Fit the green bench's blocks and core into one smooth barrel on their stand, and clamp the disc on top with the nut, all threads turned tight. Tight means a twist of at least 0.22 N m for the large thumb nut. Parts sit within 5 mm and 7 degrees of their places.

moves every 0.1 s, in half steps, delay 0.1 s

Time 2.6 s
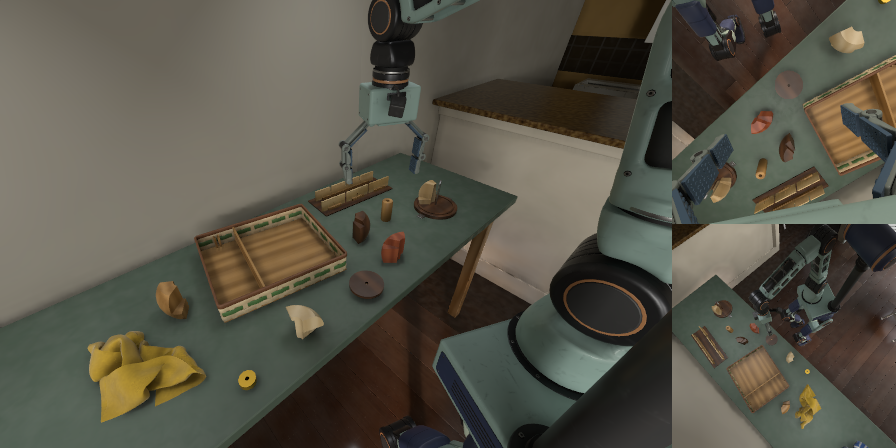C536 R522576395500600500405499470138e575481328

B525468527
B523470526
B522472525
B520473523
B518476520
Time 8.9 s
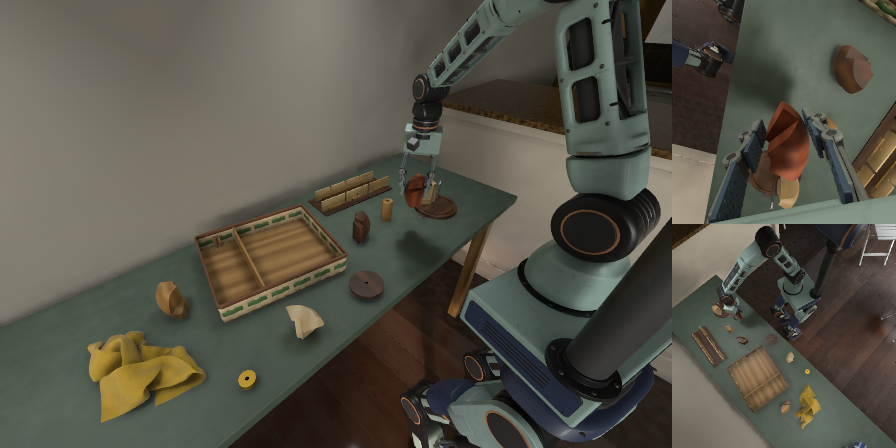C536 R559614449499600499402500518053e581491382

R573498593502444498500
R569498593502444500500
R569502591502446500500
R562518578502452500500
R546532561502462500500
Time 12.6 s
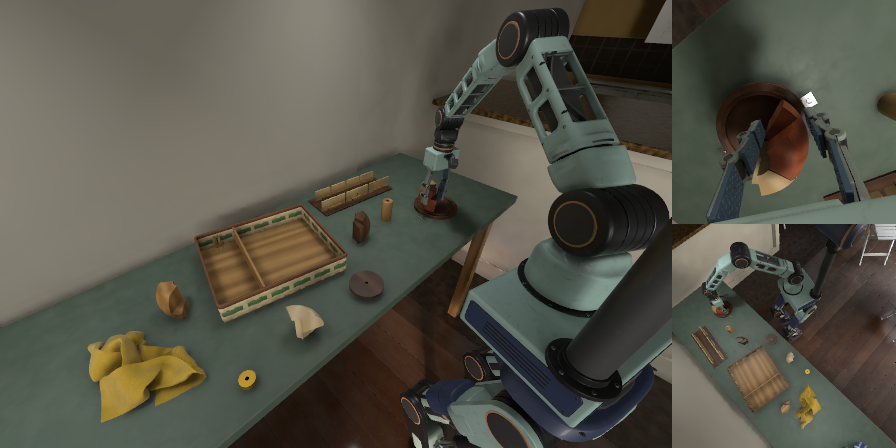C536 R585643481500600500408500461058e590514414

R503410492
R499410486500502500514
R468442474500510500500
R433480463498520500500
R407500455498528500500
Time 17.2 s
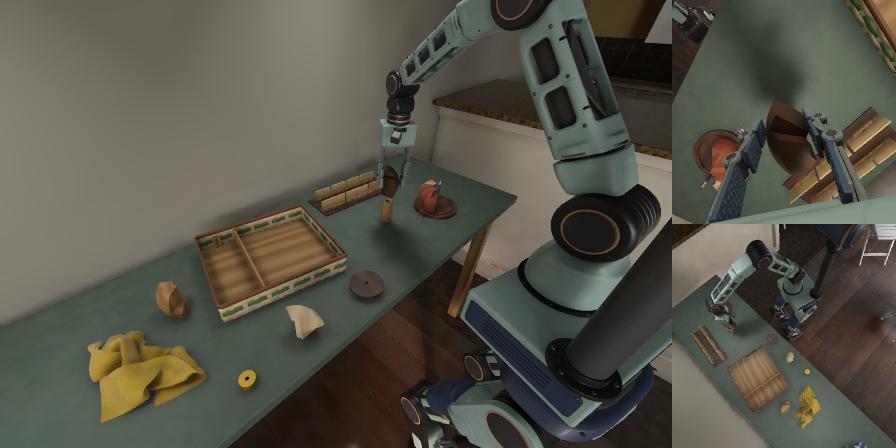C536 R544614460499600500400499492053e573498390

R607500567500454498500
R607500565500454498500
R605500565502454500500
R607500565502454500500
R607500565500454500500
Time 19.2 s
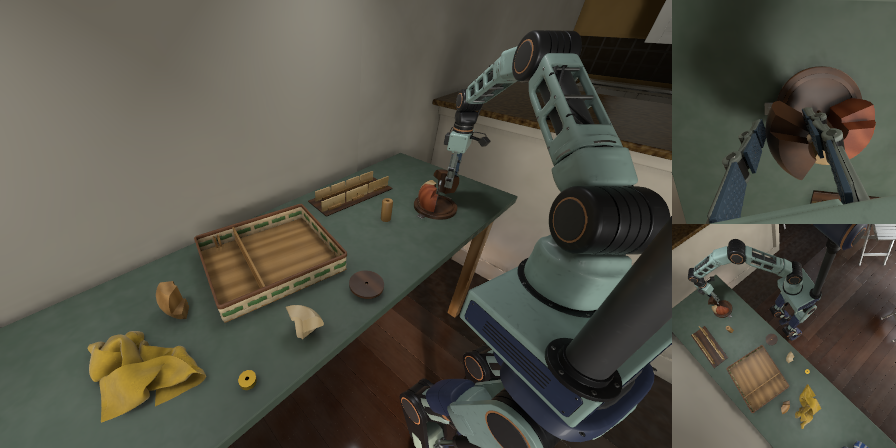C536 R605636500500600500447500415053e604524422

R487522491500496502500
R487524489
R489520489
R493516492
R498514496
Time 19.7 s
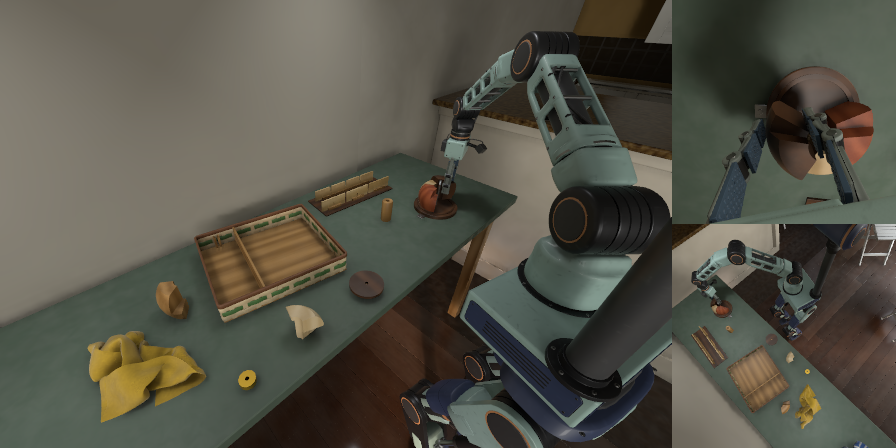C536 R602642497499600500448500415053e604525422

R498512498
R498510500
R498510500
R498508500
R500504500
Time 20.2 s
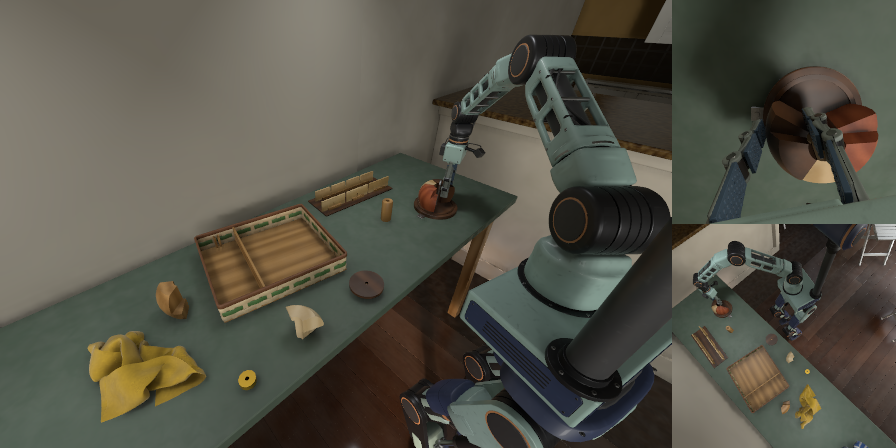C536 R602645497499600500448500415053e604526423

hold
hold
R500500500500500500510
R500500500500500500506
hold
hold
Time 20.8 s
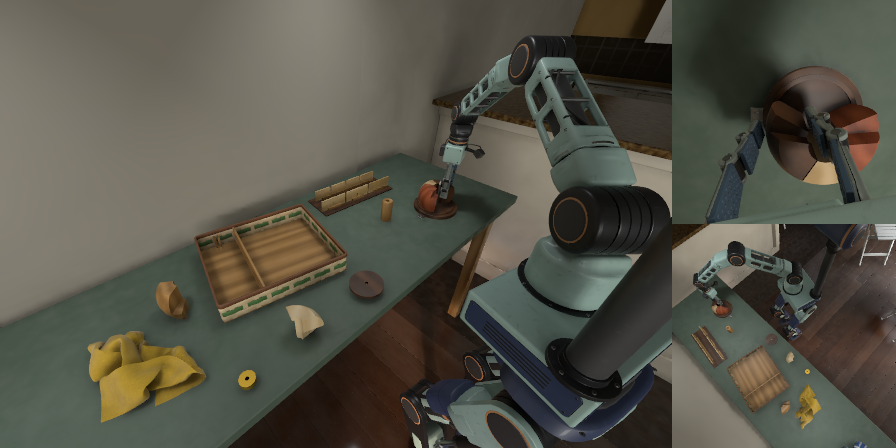C536 R602645497499600500448500415062e604526423

hold
hold
R500488500
R502466498
R504444498
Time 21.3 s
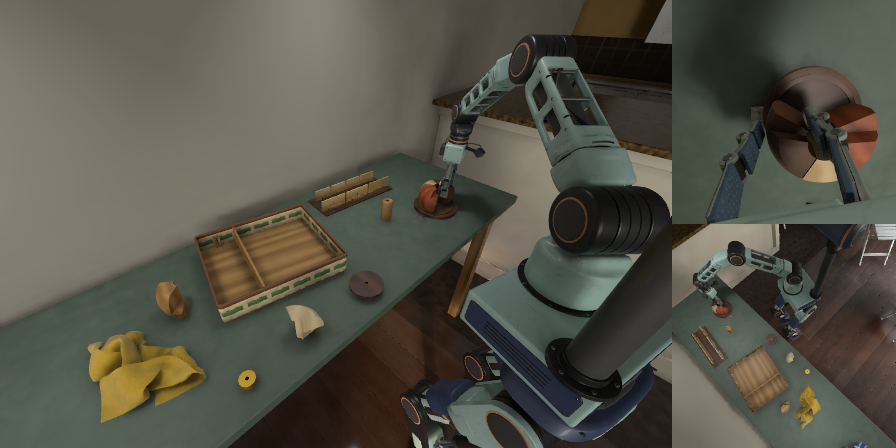C536 R602642497499600500448500415060e604524422

R504432498
R506426496
R508430493
R487450487500502500513
R450478475
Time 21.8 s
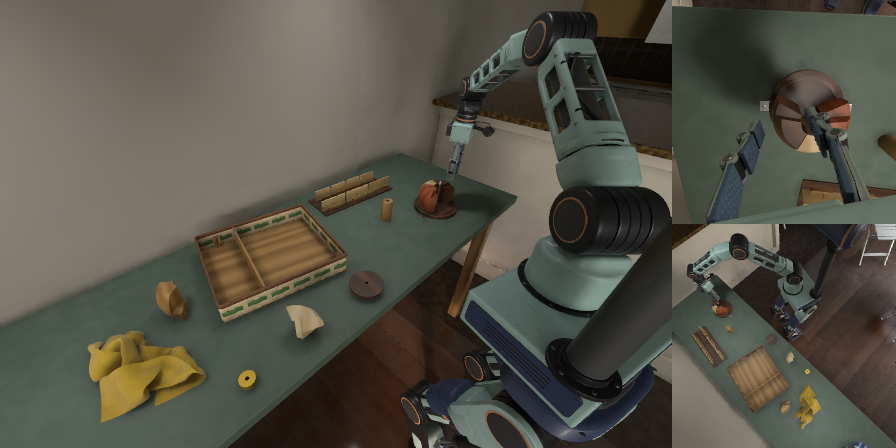C536 R602624495499600501448500415060e604515416

R415494462498504498500
R399498455498508498500
R390496450500508500500
R388496450500508500500
R388496450500508500500
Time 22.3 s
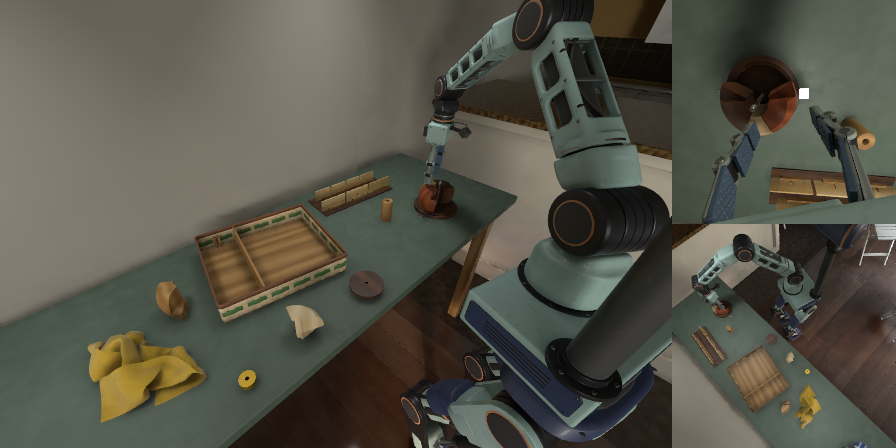C536 R575623482500600500442500418073e591507408

R388498450500508502500
R388498450498508502500e444488472
R390500450498508500500e442494476
R386502448500508500500
R390504450500508500500
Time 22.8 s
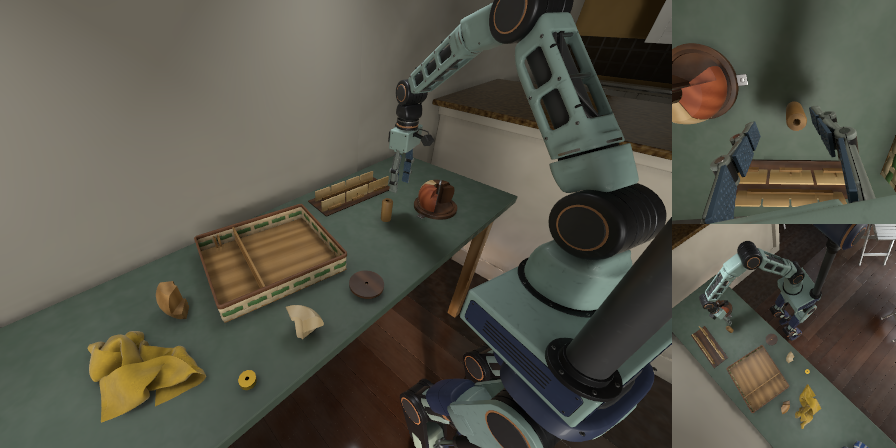C536 R544622468500600500436500423073e576504400

R390504450500508502500
R386508450500508502500
R386508448500508500500
R390508450498508500500
R388508450498508502500
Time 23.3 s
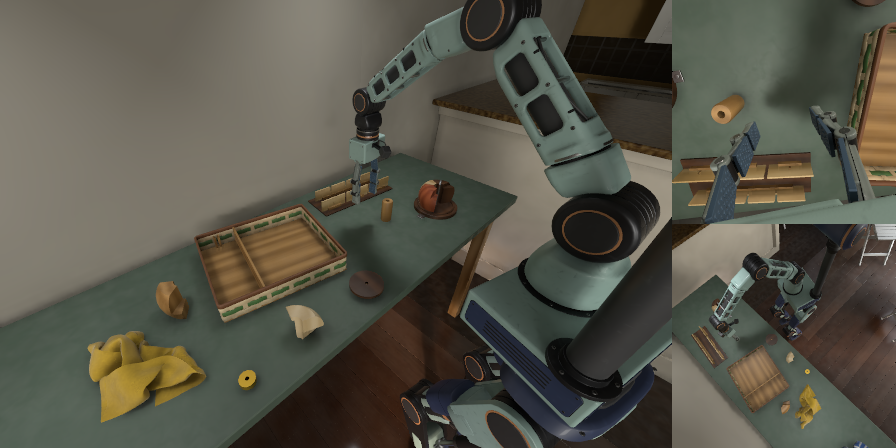C536 R514624453500600500430500429073e561507394

R390510452500508502500
R388510450500508502500
R386508448500508502500
R388508450500508500500
R388508450500508500500
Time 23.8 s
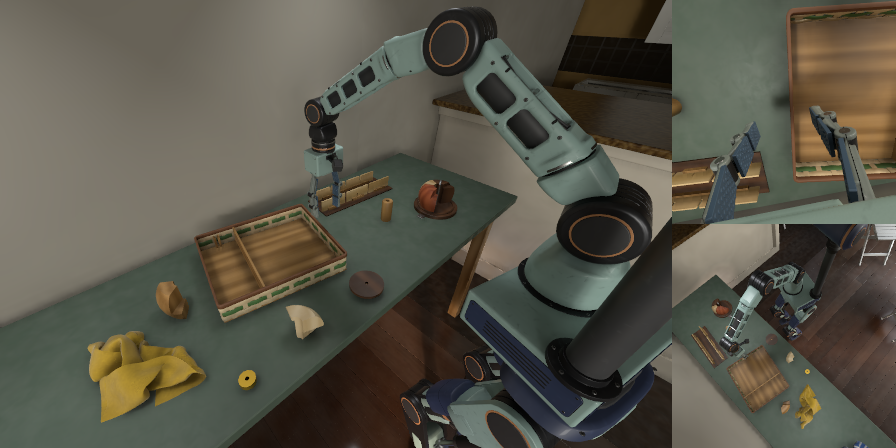C536 R483627438500600500425500434073e545516389

R392510452500506502500
R403508455502506502500
R421506466502506502500
R444504476500504502500
R469502486
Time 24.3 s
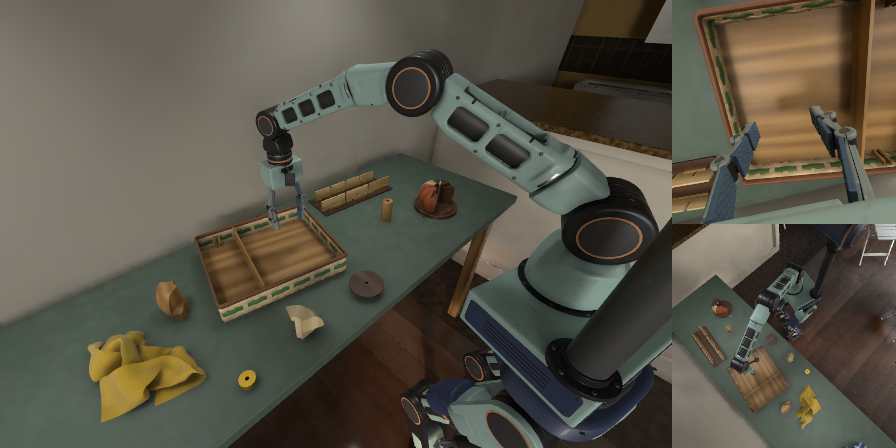C536 R460629427500600500421500439073e532530384

hold
hold
hold
hold
B500502500
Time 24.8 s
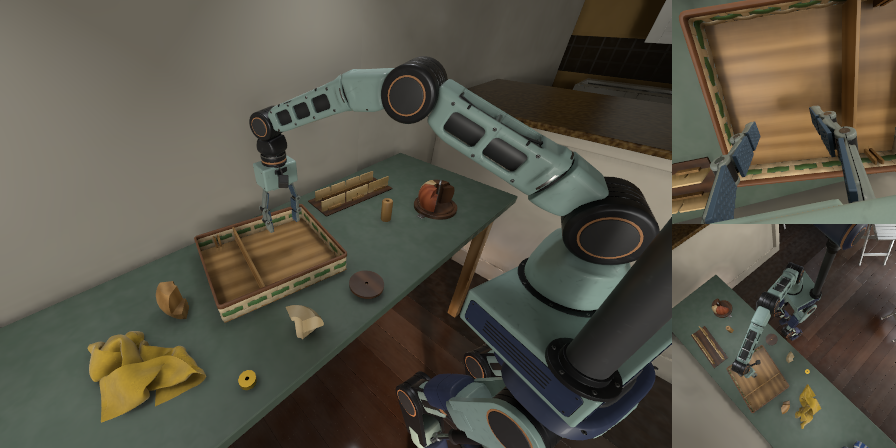C536 R459629426500600500421500439073e531530384

B499505500
B497510500
B496514500
B496517500
B495521500
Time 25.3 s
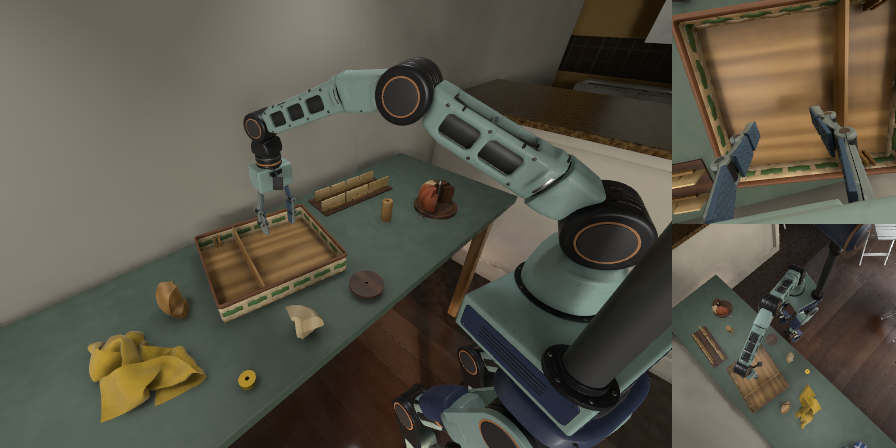C536 R454629422500600500421500439073e527530380

B494524499
B493527499
B492529500
B492531500
B492534500
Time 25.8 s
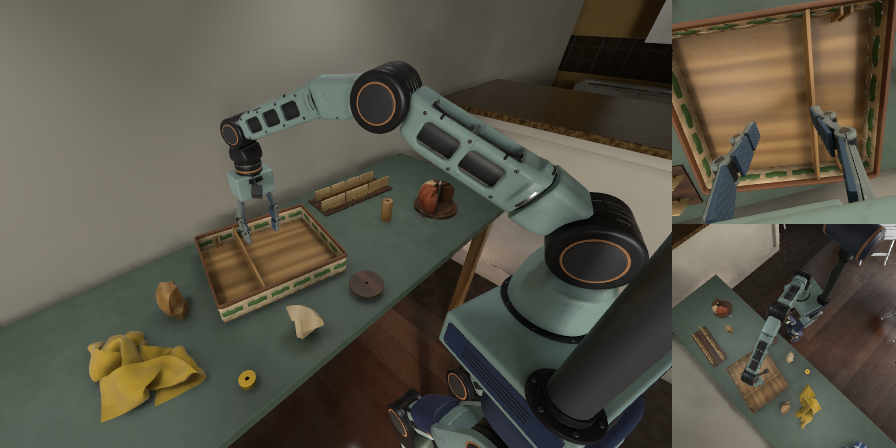C536 R443629412500600500421500439073e515530370

B491536499
B491536499
R500500500 B491537499
B490538500
B490537500
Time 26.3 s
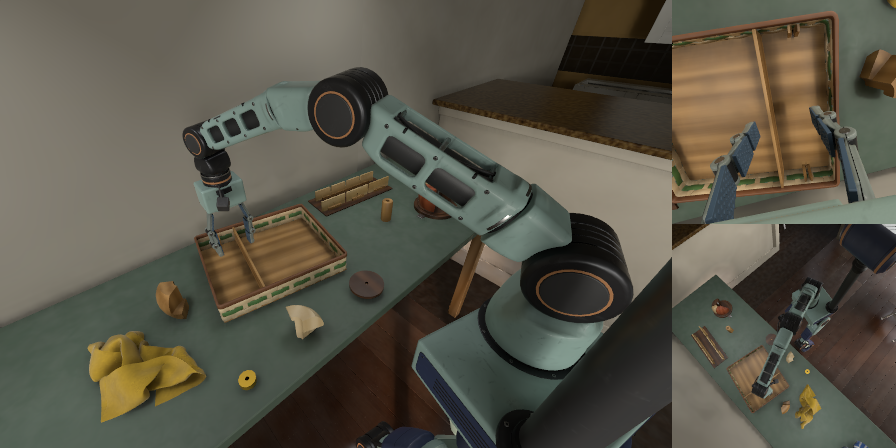C536 R427629399500600500421500439073e499531356

B490537500
B491537499
B492535499
B492533499
B492531500
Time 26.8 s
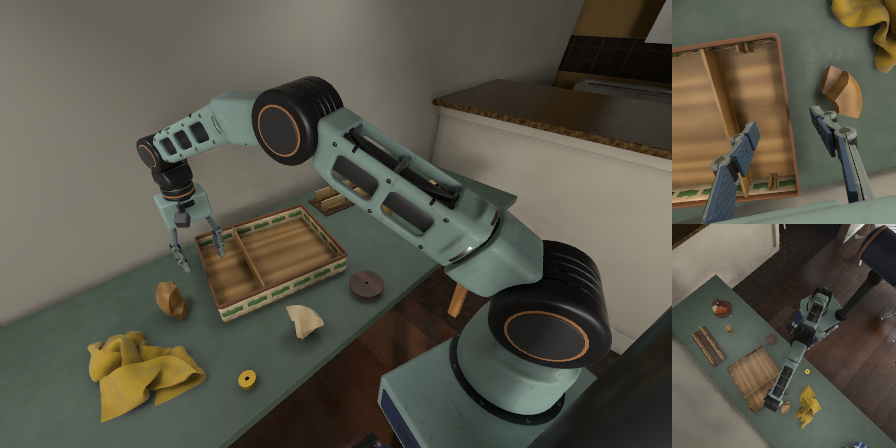C536 R412629386500600500421500439073e484531343

B492529500
B493526500
B494523499
B495521500
B496517500
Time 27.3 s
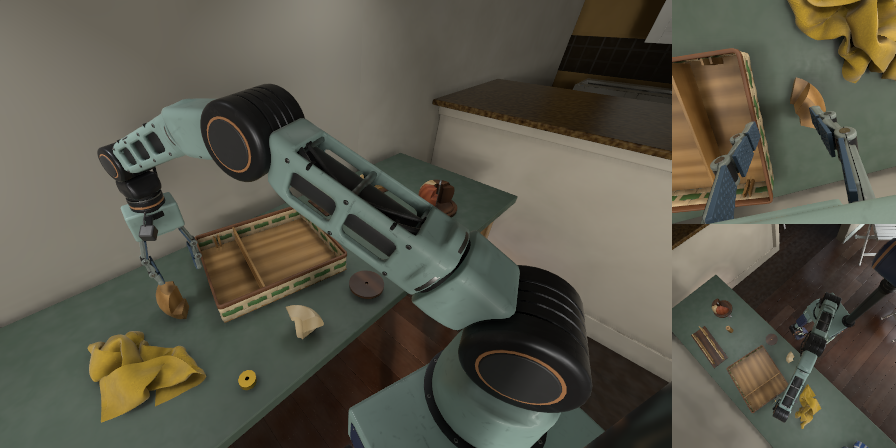C536 R401629376500600500421500439073e473531334

B497513500
B498509500
B499505500
hold
hold
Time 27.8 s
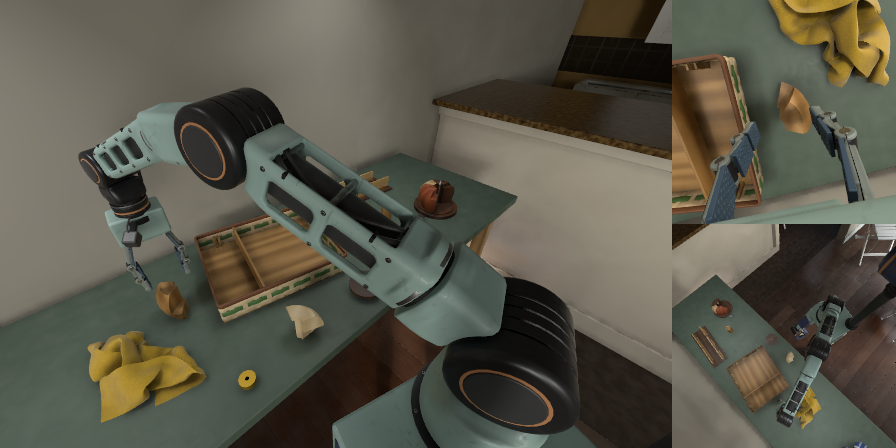C536 R397629373500600500421500439073e470531331

hold
hold
R489514491500502500500
R481530481500504500500
R483546483
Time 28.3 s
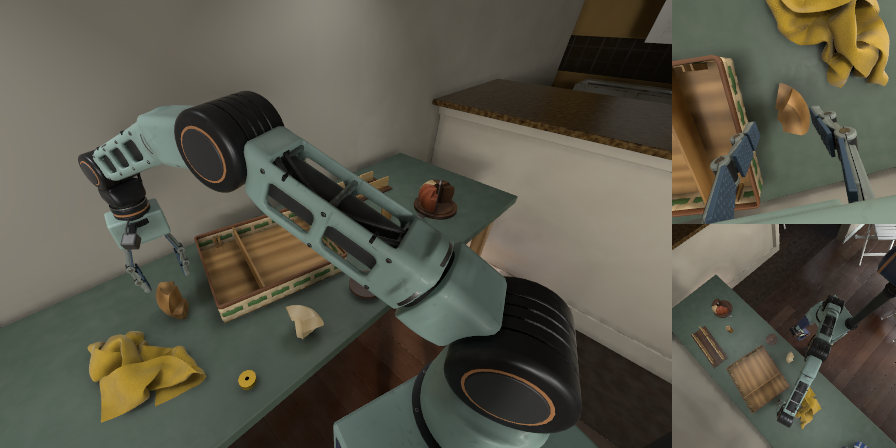C536 R396631372500600500420500440073e469532331

R489552491
R496552496
R498548498
R500538500
R500528500500502500478
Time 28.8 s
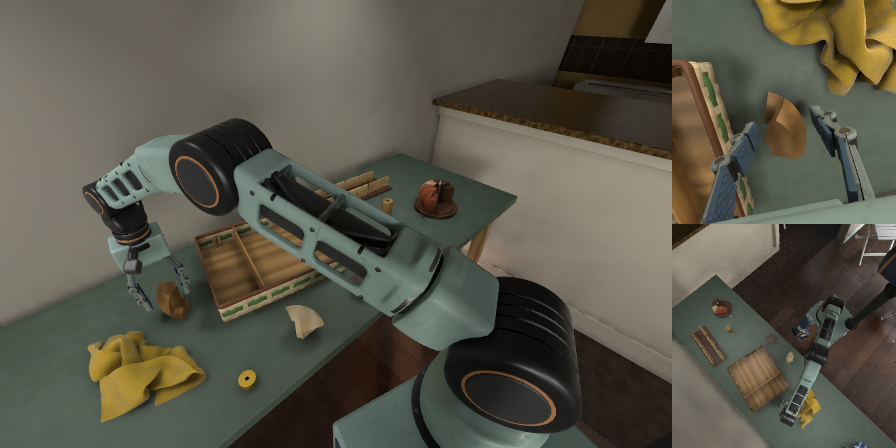C536 R394644370500600500419500441073e466539331

hold
hold
R500500500
hold
hold
R500474500
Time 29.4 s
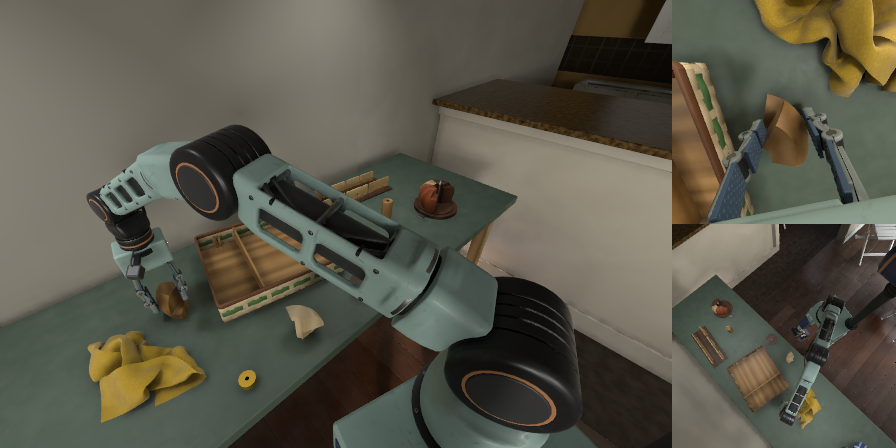C536 R394647370500600500419500441053e465541331

R500444500
R500410500
R508394501500498500500
R539406511500494500500
R574430521500490500500
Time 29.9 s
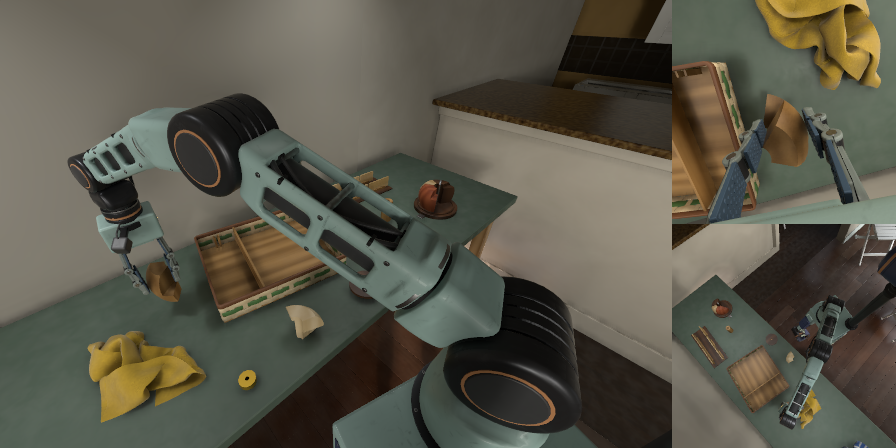C536 R395627370499600500420500440053e468532329

R600462531500486500500
R613488534500484498500
R619500534498484498500
R621502535498482498500
R619500534500482498500
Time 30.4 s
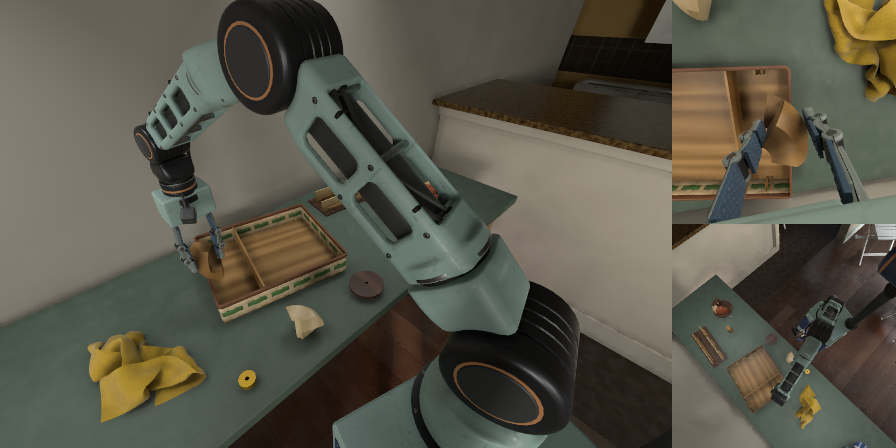C536 R427620381499600500430499428053e489508332

R619500534500484498500
R619500534500484498500
R621500535500484498500
R619500534500484498500
R617500534500484498500
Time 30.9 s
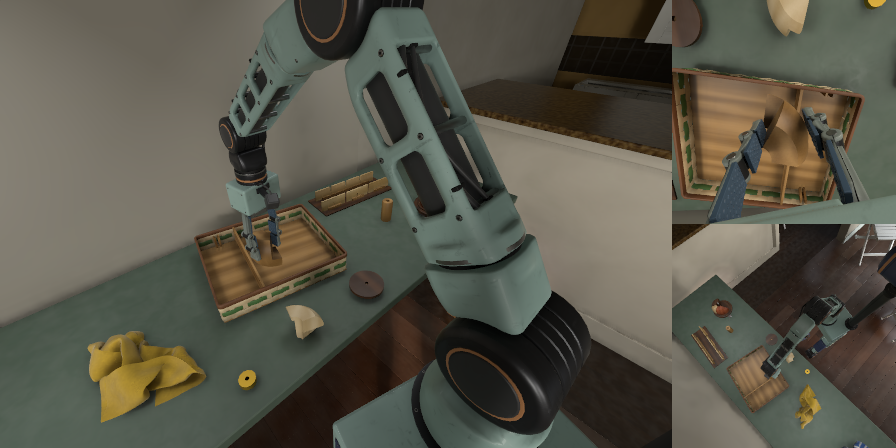C536 R460620391499600501442500418053e507499335

R619500536500482498500
R621500535498482498500
R619500534498484498500
R619500534500484498500
R619500534500482500500
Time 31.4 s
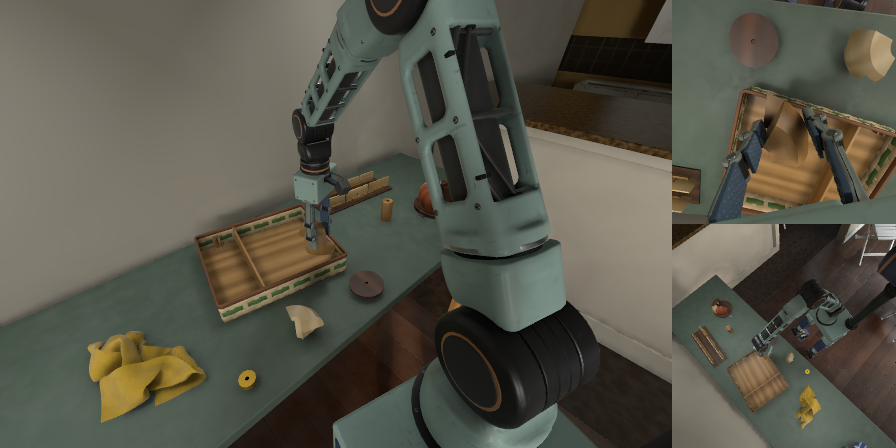C536 R493620401500600500457500410053e522495338

R619500534500482500500
R619500536500484498500
R615500534500484498500
R608500530500484498500
R598500527500486498500
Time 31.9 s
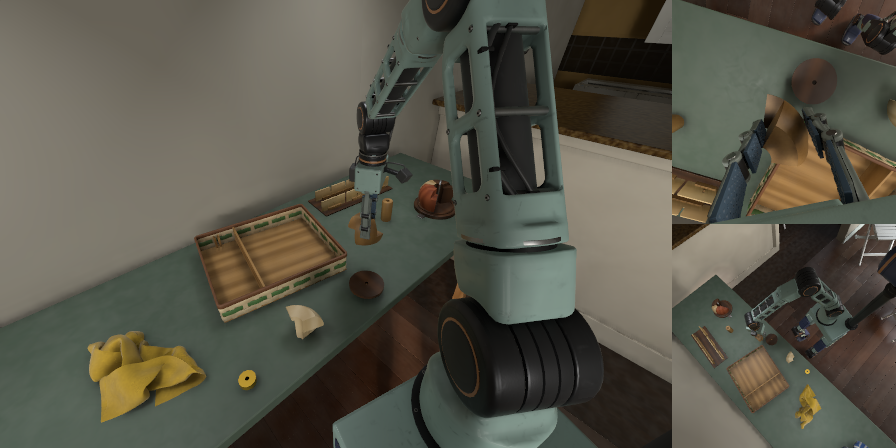C536 R524621411500600500472500404053e536496342

R572500521502490500500
R545500515502494500500
R521498507
hold
R500500500500500498500
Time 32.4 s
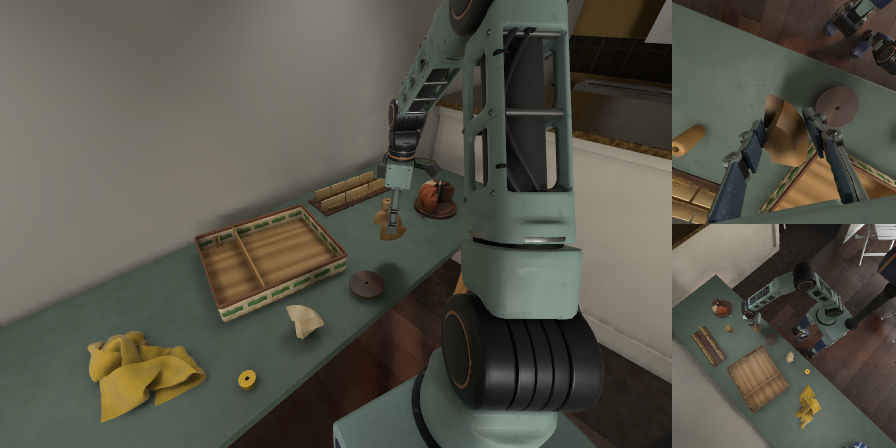C536 R536621415499600500477500403053e541497344

hold
hold
B501498500
B502494500
B503490500
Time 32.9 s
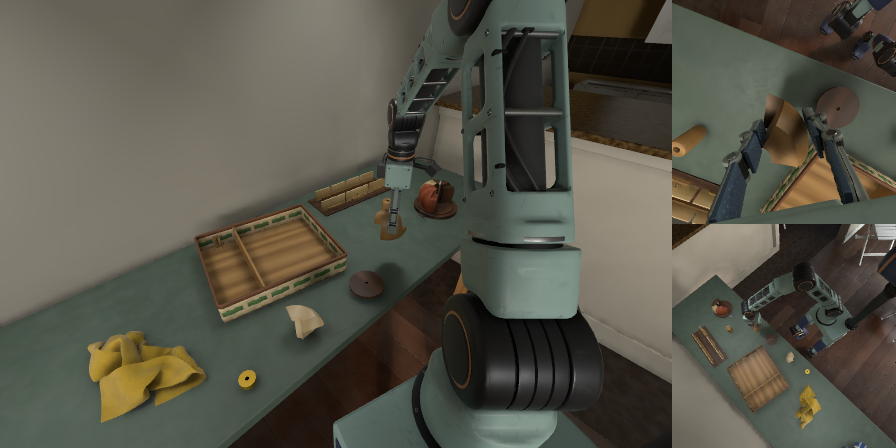C536 R536621415500600500477500403053e541497345

B503486500
B504483500
B506480500
B507476500
B507473501
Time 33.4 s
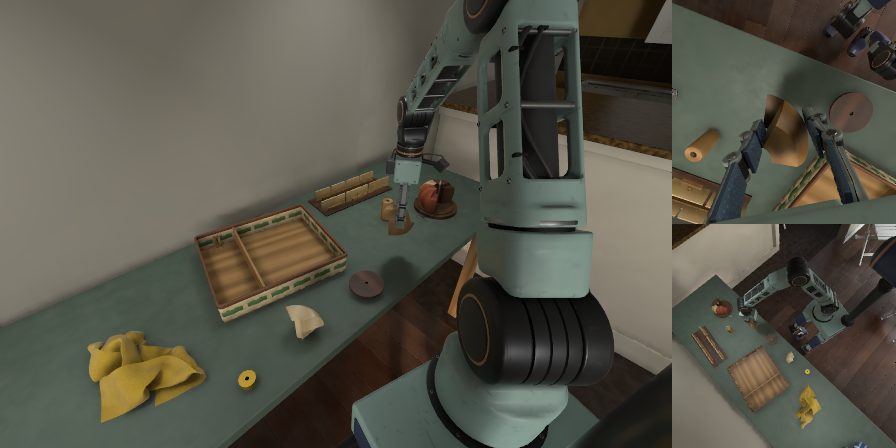C536 R544621423500600500477500403053e549497352

B508471501
B509468500
B509466500
B510464500
B510464500
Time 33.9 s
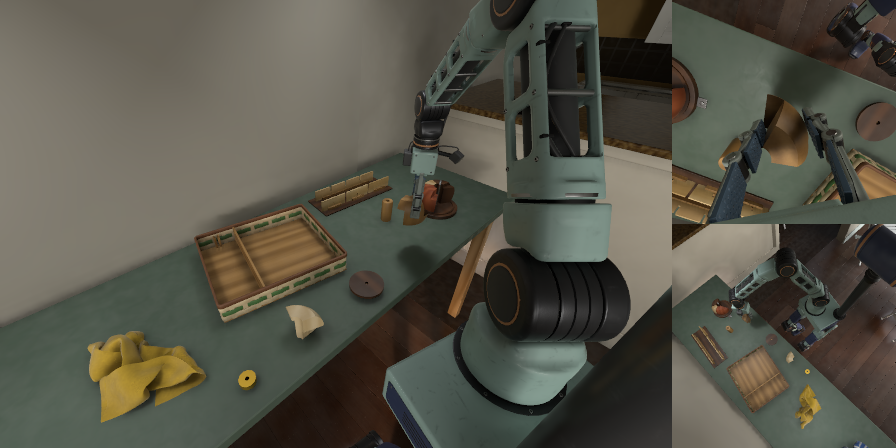C536 R558621435500600500477500403053e563497364

B511463500
B511462501
B510462501
B510462500
B510464500
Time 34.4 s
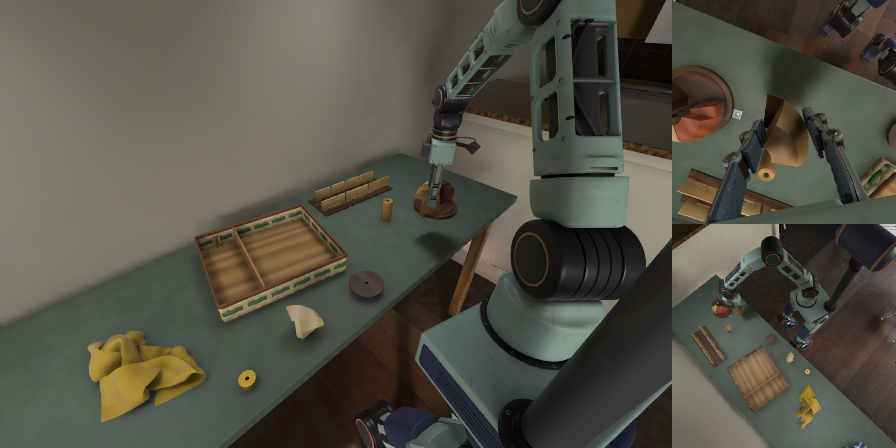C536 R574621449500600500477500403053e579497379

B510465500
B509467500
B509469500
B508471501
B507473501
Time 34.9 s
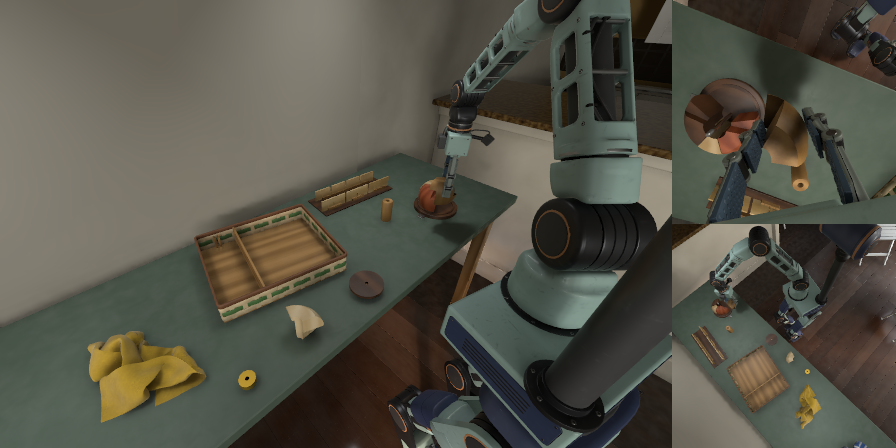C536 R587621462500600500477500403053e593497391

B506477500
B506480500
B505484500
B504487500
B502491500
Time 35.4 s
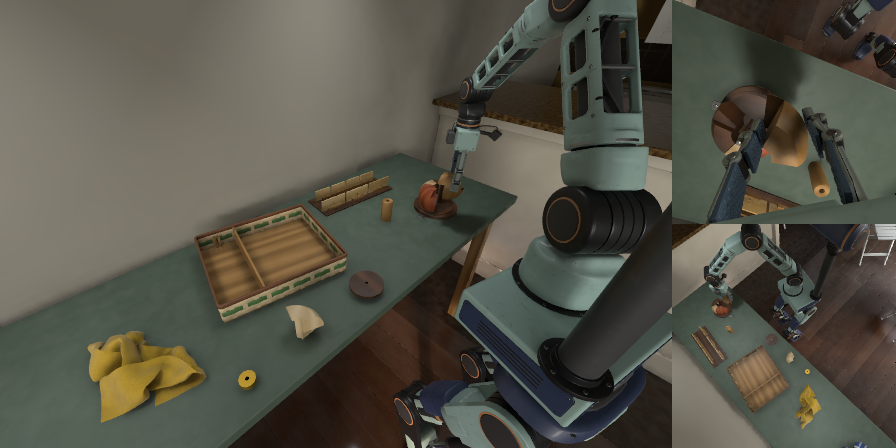C536 R595621469500600500477500403053e600497399

B501495500
hold
hold
R497520520500502500500
R497542538500504500500
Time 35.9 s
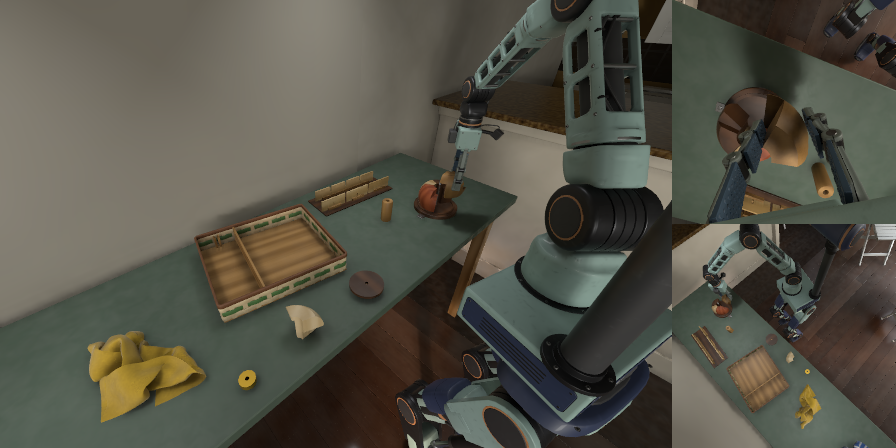C536 R596621470500600500477500403053e601497400

R498556532
R499554516
R499548510
R497544512
R497534514
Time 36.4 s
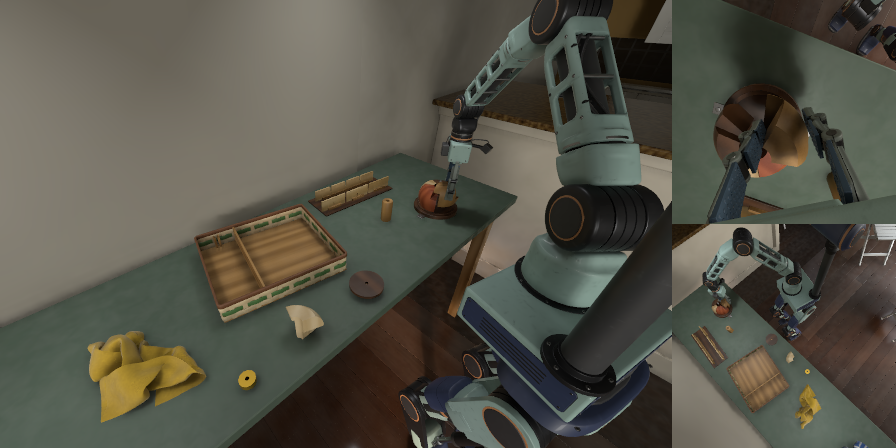C536 R595637477500600500475500403053e601508412

R497522512
R499514508
R498512504
R500510502
R498512500
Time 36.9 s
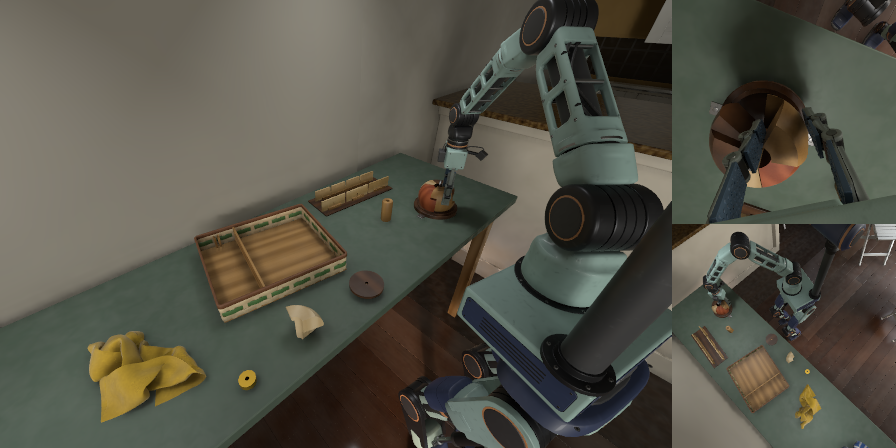C536 R594641479500600500475500403053e600511414

R498510500
R498508500
hold
R500504500
hold
hold
R500500500
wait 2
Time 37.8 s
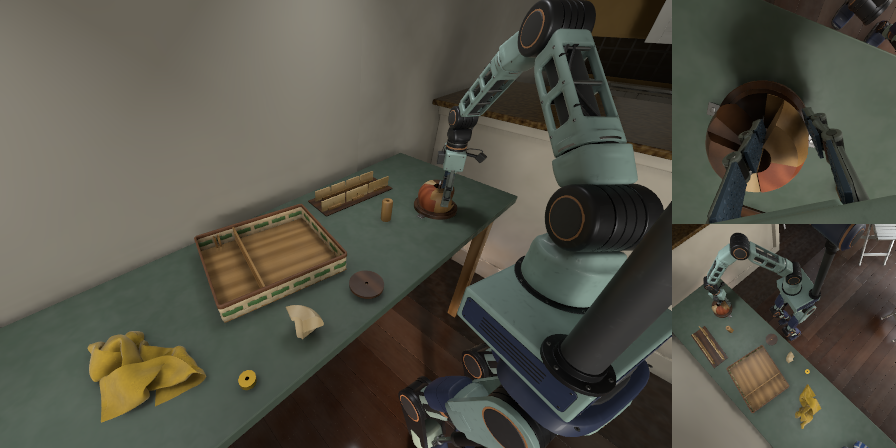C536 R594643479500600500475500403053e600512415

hold
R500500500500500500505
hold
hold
hold
R500488500
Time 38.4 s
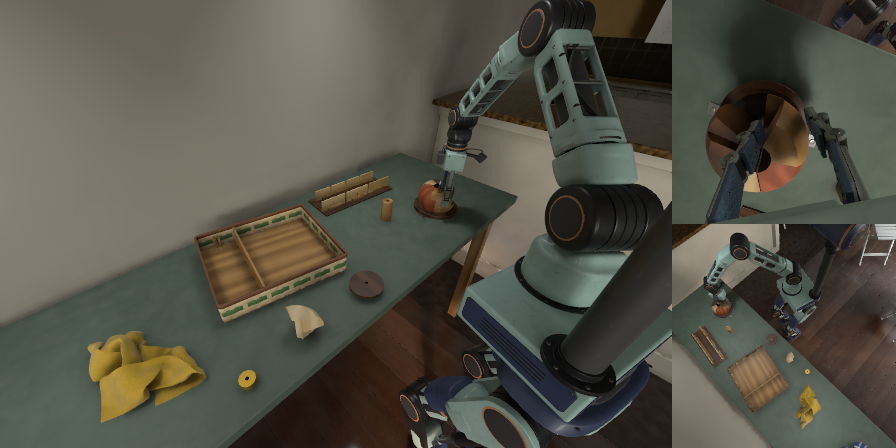C536 R594643479500600500475500403058e600512415

R502458500
R506428498
R512412495
R501422486500500500514
R471456464500502500500
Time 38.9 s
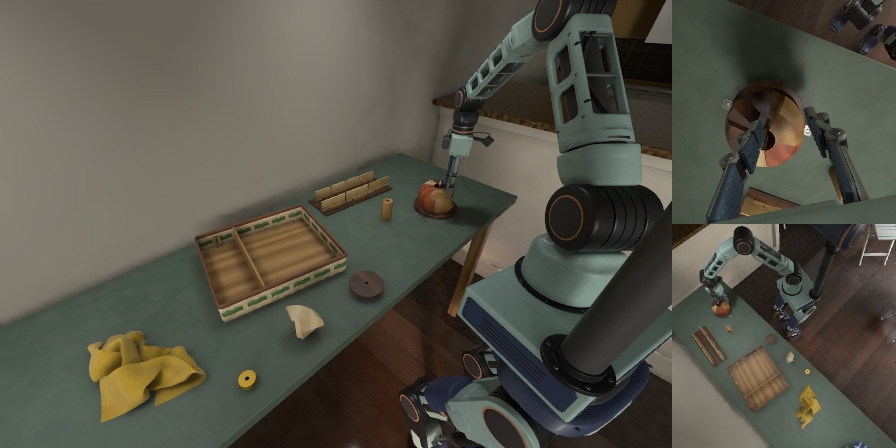C536 R595625478500600501475501403059e601503406

R442490442498504500500
R423500427498506500500
R416500418500506500500
R416500416500506500500
R414500414
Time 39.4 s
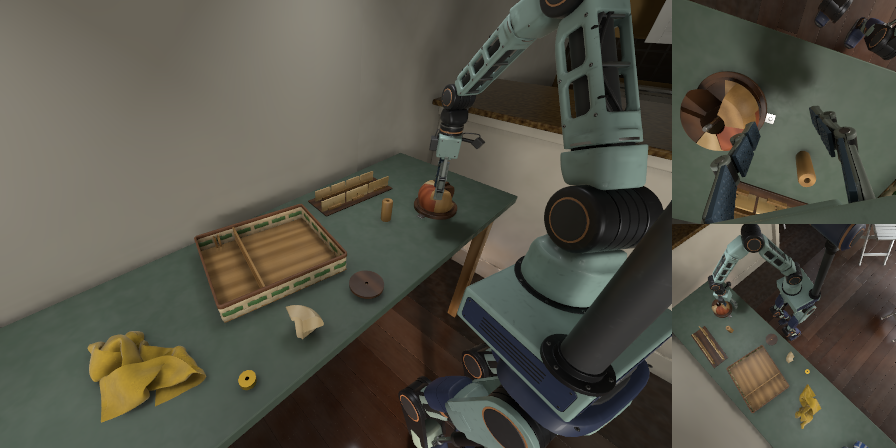C536 R576624458500600501470501404072e593494394

R414500416498504500500
R414498414498506500500
R414498416498506502500
R416500416500506502500
R416500416500506500500
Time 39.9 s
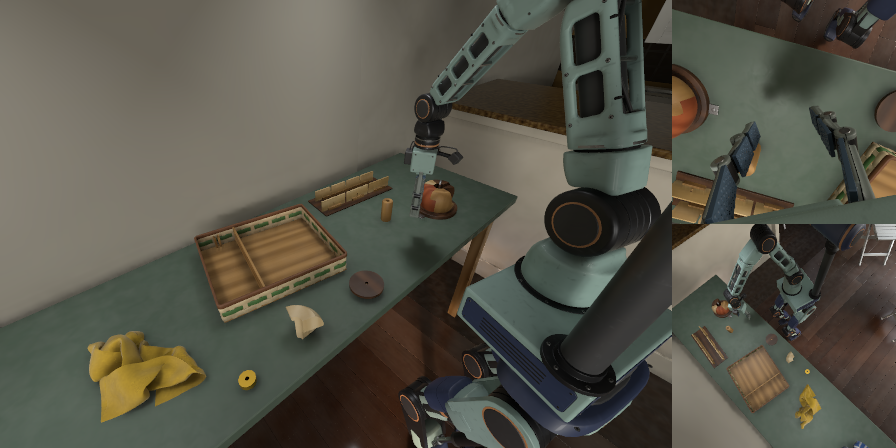C536 R553623434500600501465501406072e585489381

R416498416498506500500
R414500416498506502500
R416500416498506502500
R416500416498506500500
R414498414
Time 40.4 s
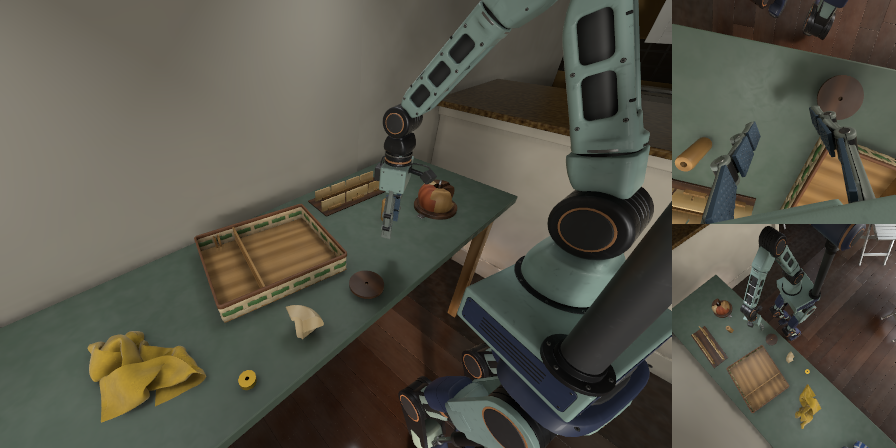C536 R530623410500600501460501408072e576487373

R414498414500504502500
R414500414500506502500
R414500418498506502500
R414498416498506502500
R414498414500506502500
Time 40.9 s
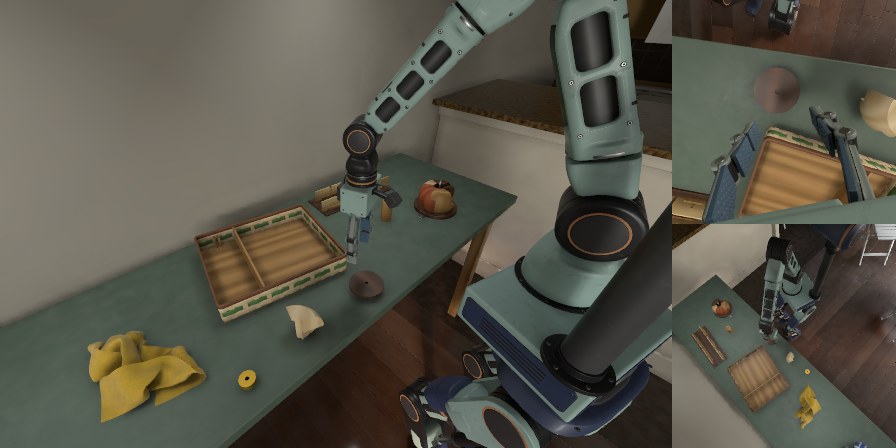C536 R507623386500600500456500410072e566489366

R414498414500506500500
R414500416498506500500
R416504418498506502500
R422516421
R437530438500504502500
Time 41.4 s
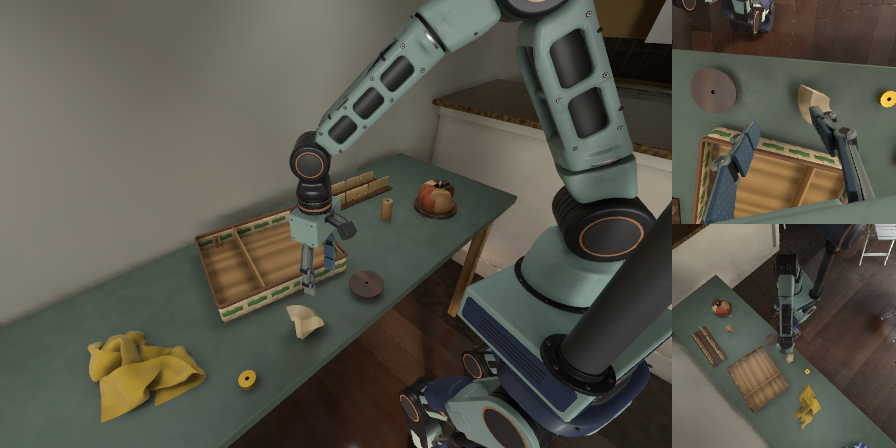C536 R486623364501600500451501413072e554494361

R461544465
R483542485
R496522496
hold
hold
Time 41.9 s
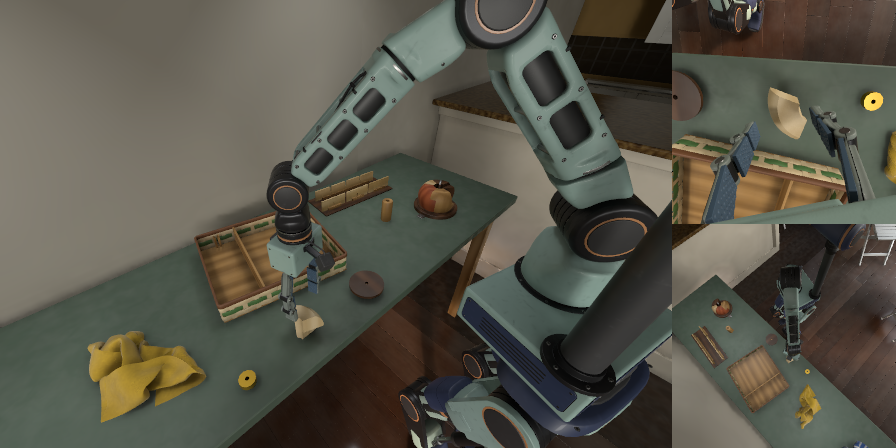C536 R479632356500600500450501414072e544501358

R500500502
hold
R500502500
R500518498
R502540498500502500500
R502554500
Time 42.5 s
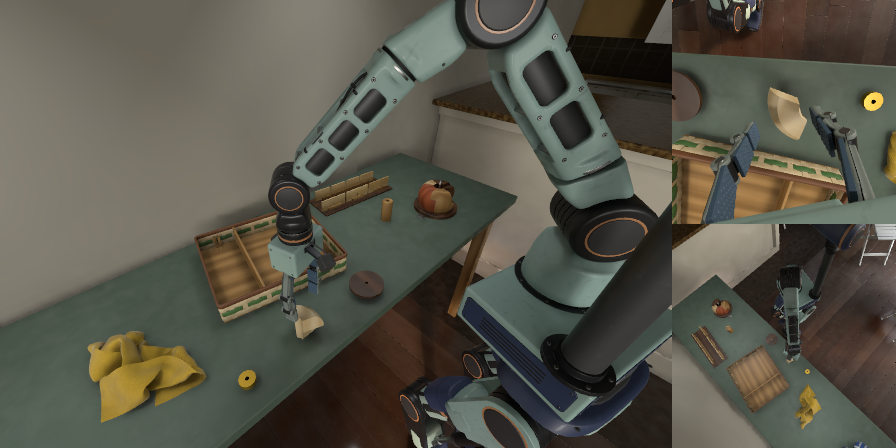C536 R479634356500600500450500414072e542503358

R500556500
R500544500
R500530500500500500477
R500516500
hold
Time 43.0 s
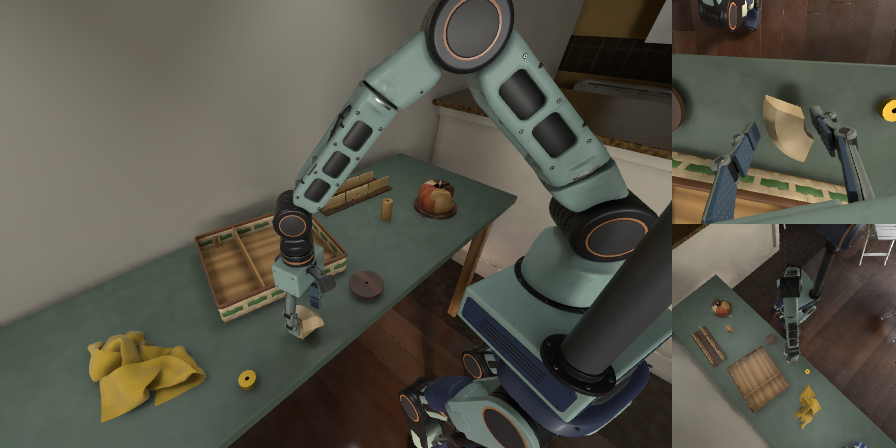C536 R480646356500600500449500414068e536509358

hold
hold
hold
R500474500
R500444500
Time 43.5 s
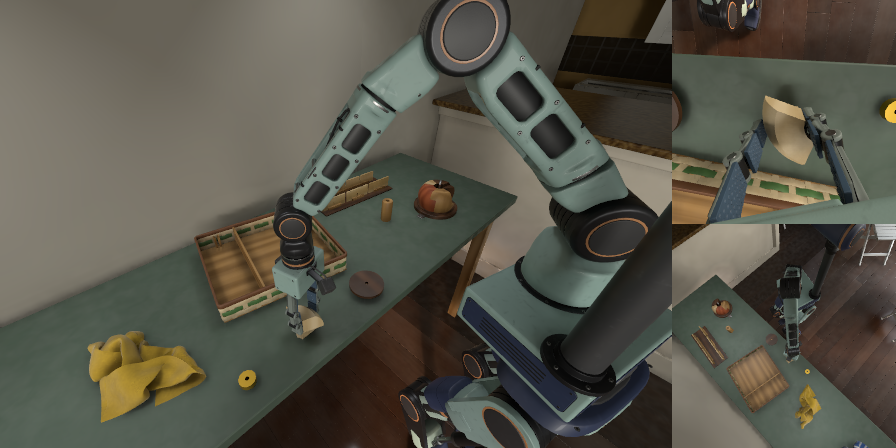C536 R479645356500600500449500414052e537507358

R502414500
R504396500
R511386507500502500500
R522392521500506500500
R549430545500516502500
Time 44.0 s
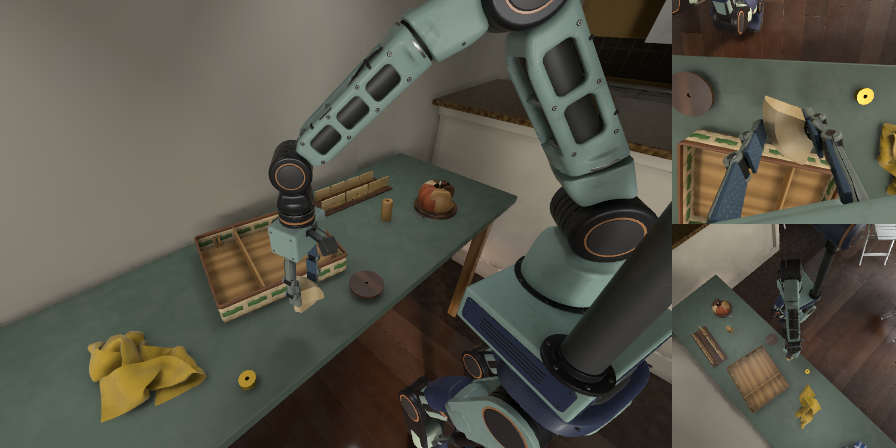C536 R482617358499600500447500415052e553494357

R573470569500524502500
R586492582500528504500
R588500584500528504500
R590502582500528502500
R588500584502526502500
